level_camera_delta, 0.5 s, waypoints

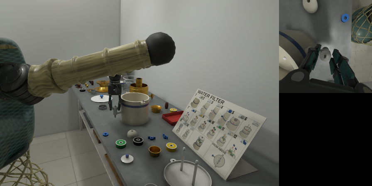R -137 437 1064, 0 100 0, -100 0 -6, 38. Base. Camera 557, 1 31 95, 100 -4 0

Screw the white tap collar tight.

R500500500500467500500 B500500500
